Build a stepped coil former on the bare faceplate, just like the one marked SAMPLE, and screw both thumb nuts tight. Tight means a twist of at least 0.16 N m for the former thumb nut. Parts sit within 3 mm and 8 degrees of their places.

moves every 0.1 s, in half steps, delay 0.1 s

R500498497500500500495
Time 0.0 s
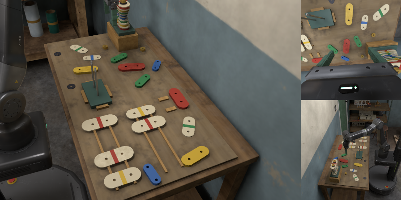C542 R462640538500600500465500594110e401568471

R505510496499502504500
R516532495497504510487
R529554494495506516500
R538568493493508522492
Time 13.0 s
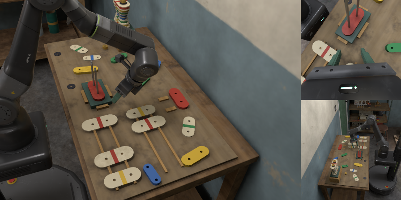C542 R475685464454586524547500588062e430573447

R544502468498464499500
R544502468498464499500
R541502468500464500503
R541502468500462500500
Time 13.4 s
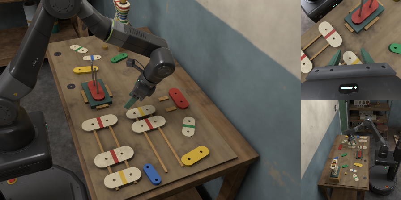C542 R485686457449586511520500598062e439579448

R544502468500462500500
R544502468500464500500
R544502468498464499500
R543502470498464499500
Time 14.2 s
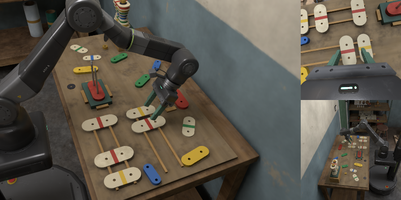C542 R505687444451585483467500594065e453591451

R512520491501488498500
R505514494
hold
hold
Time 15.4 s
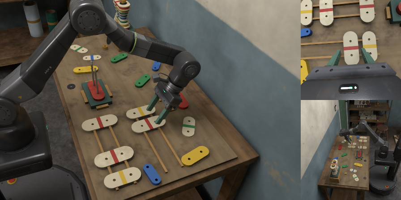C542 R508690442453586480460500591065e455593452

hold
R497512500
R496524502
R498528503
R499524502
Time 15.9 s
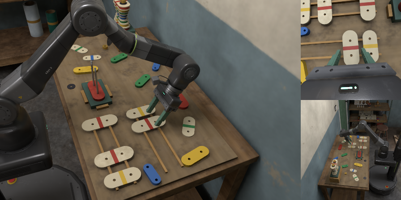C542 R507694442453586480460500591065e456594452

R498516499
R498510499
R498506499
R497504500
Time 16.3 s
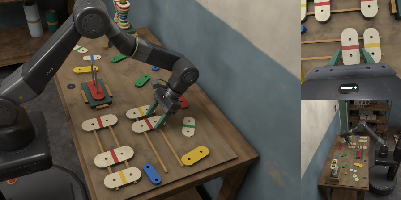C542 R507697442453586480460500591065e458596452

R497502500
hold
R500498500500500500479
hold
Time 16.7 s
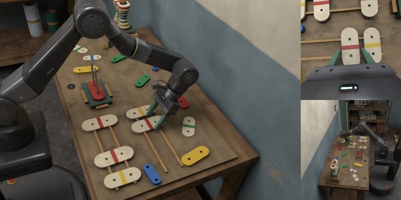C542 R507698442453586480460500591065e458596452

hold
hold
hold
hold
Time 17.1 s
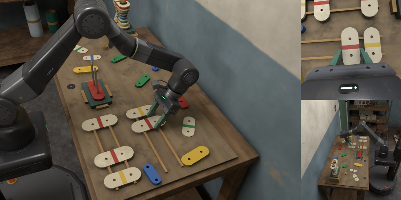C542 R508698442453586480460500591057e458597452

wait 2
R495474506500502500500
R492450517500508500500
R488438539500520500500
R484442558500530500500
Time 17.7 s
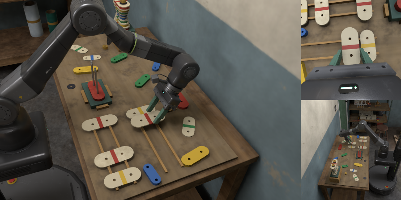C542 R507691445452586482464500593056e456594452

R481442566500534500500
R480442567500534500500
R479444564500536500500
R478448563502536501500
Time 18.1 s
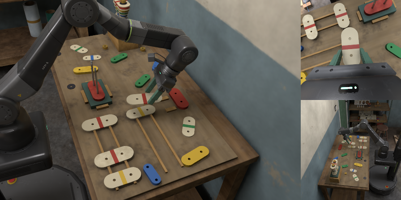C542 R503679459449586494489500599056e450589454

R474450558502536501500
R469454552502536501500
R466458545500536500500
R463460540500534500500
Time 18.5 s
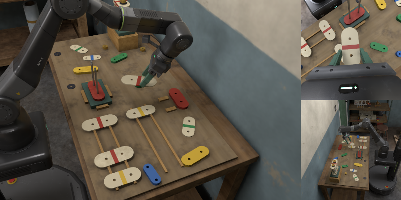C542 R497668472449586508517500599056e442583455

R459464534502534501500
R456468529502536501500
R452472524500536500500
R450476520500534500500
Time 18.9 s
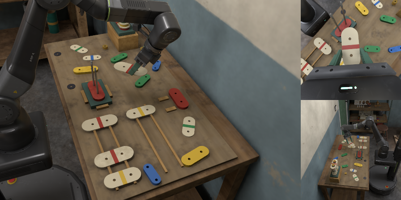C542 R488661479453586522542500591056e432575452

R445478516500534500500
R443480512500536500500
R440484507501536498500
R438486503500534500500
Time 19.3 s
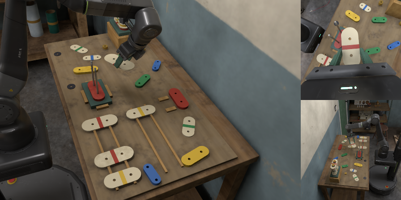C542 R477657482460586532563500578056e418567448

R436488499500534500500
R435492496500534500500
R435492494500534500500
R436494492500532500500
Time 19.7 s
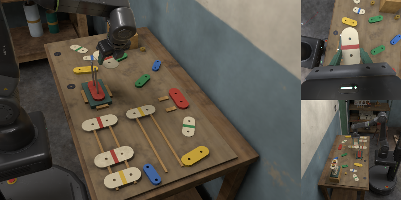C542 R464655482470586542581500559056e400561442

R443500492500526500500
R456506495500520500500
R475516496500512500500
R490520497
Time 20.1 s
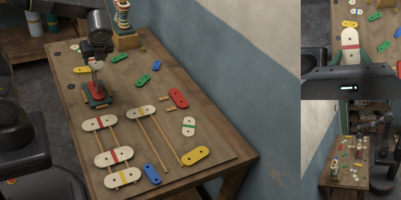C542 R451656481480586547592500539056e384559436

R497514500
hold
hold
R498498499500502500500
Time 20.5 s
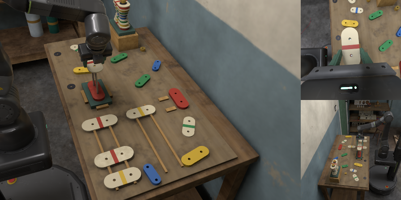C542 R450658481480586547592500539056e384559436

hold
hold
R500500500
hold
R503500500
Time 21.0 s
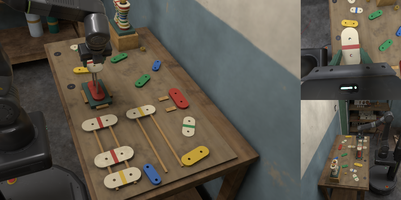C542 R450658481481586547593500538056e384559436

hold
hold
R500500500
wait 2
R498502499
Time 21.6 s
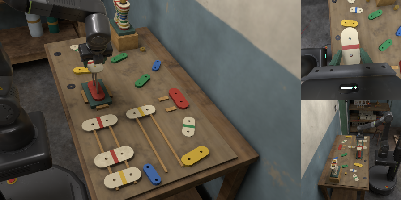C542 R451659481481586547593500538056e384559436

R498504499
R497508500
R499514502
R500522500
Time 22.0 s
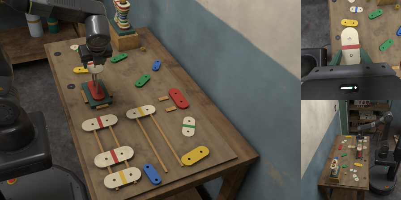C542 R450660481481586547593500538056e385559436

R500530500
R498542499
R500556500
R501574498
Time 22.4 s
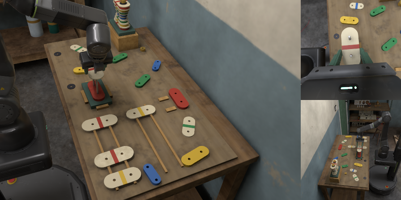C542 R450668481481586548592500538056e389559438

R501586498
R498580499
R498564499
R498546499
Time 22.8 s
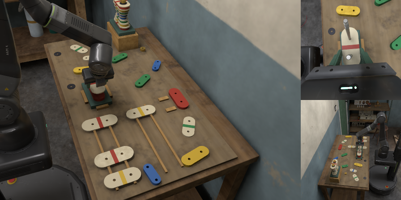C542 R450686481480586548592500538056e403562443

R498530499
R498516499
R498508499500500500513
R500502500
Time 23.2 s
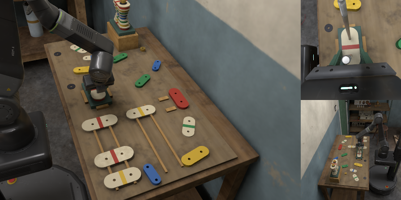C542 R450692481481586547593500538056e409564446

hold
hold
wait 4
R497498500
hold
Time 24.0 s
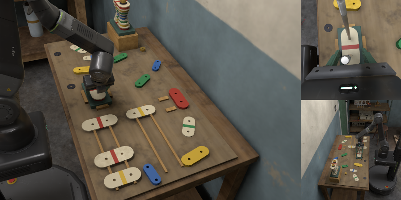C542 R451692481481586547593500538069e410564446

hold
R498500499
hold
R501496498
R505474494500502500500
R514454485500506500500
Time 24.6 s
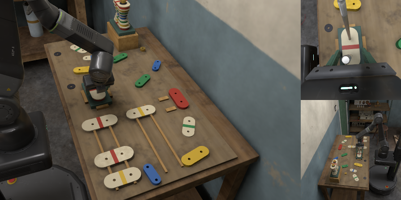C542 R451691481481586547593500538069e409564446

R538462463500518500500
R563482442500528500500
R579496431500532500500
R580500430500534500497
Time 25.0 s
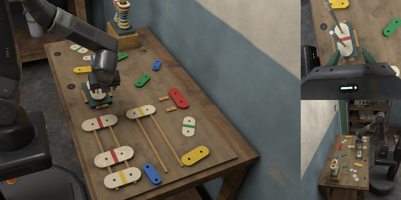C542 R461684471488586550597500523069e406562441

R578502429500536500500
R580504427500536500500
R581504428498534499500
R580502430498534499500
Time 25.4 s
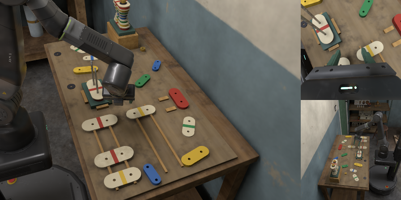C542 R479685455501585552600501496066e415565436

R580502430498536499500
R581502428498536499500
R581502428498536499500
R578502429500536497496
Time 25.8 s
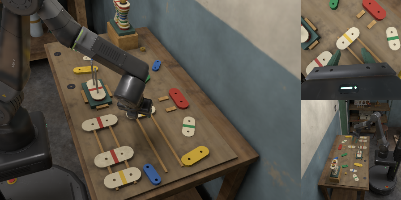C542 R497686440515586549595501470066e423569430

R578502429501536498500
R580502430500536500500
R580502430498536499500
R580502430498536499500
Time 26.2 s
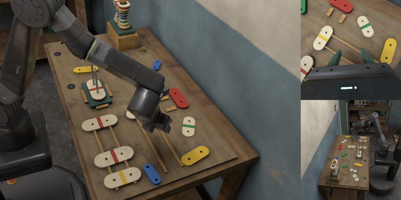C542 R516686424528586543584501445062e432573424

R580502430498534499500
R579502431498534499500
R570500437498532499497
R558502449500528497500
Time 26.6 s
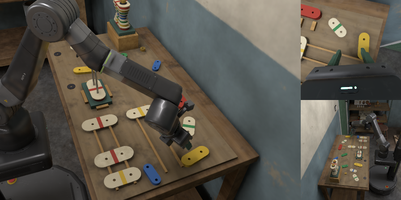C542 R531687410537586535569501427062e441580419

R538510466500518497500
R520518483498510499500
R508512493
hold
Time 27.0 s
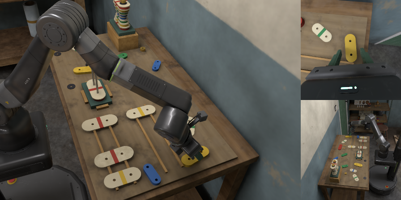C542 R541690401542586529557500418059e447585416

hold
R498498503
hold
hold
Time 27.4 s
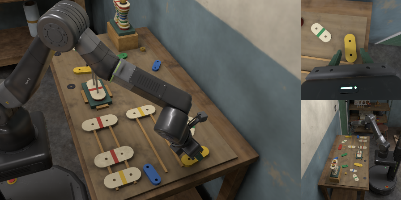C542 R541690401542586529557500418059e447585416

hold
hold
hold
R496498502
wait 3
R498514503
R498532503
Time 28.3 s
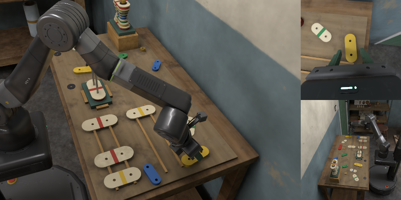C542 R541690402542586529557500418059e447585416

R498536503
R496528502
R496518502
R497510500
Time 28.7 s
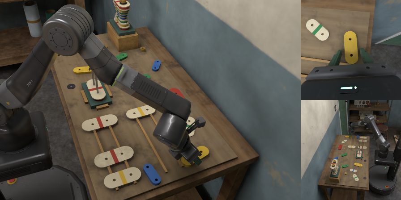C542 R541698402542586529557500418059e450588415

hold
hold
R499498502500500500471
hold
hold
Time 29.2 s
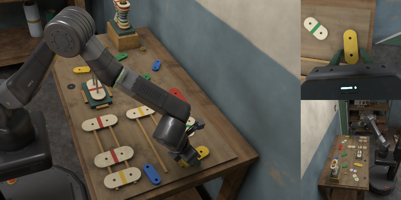C542 R541699402542586529557500418059e451589415

hold
hold
hold
hold
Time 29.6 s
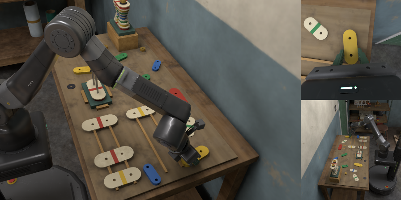C542 R541699402542586529557500418043e451589415

hold
R491472506500498500500
R481446516500494500500
R455442536500482500500
R432452557500472500500
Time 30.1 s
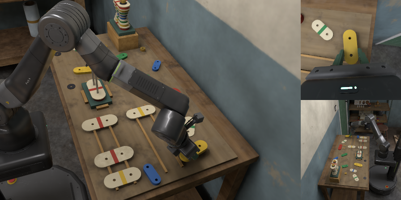C542 R538692404541586531560500420043e447585416

R422456567500468500500
R422456571502466501500
R422458571502464501500
R420458570500464500500
